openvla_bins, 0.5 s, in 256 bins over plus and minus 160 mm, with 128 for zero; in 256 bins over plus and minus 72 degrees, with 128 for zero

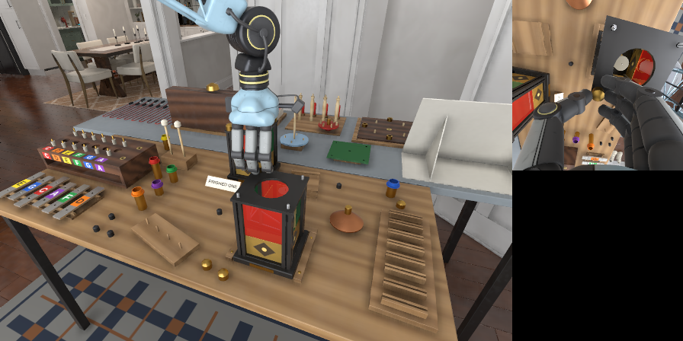R 4 -22 656, 4 86 52, -24 51 -83, 19, tips 0 -21 175, 30 14 176, 0 21 179, -30 13 176. Base. Camera 541, -4 -85 -53

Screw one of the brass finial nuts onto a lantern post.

128 127 127 127 107 114 37 128 120 130 128 129 128 128 138 131 128 129 128 128 128 128
